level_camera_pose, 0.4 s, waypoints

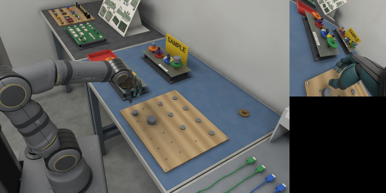R -36 608 729, 0 100 0, 53 0 85, 28, tips 12 19 105, 20 59 106, 5 60 106. Base. Camera 669, 1 64 77, 100 -1 0
R491652432500600500553500585028t500500500i500500500m500500500 B500500500

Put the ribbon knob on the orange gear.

R492657423500600500541500591028
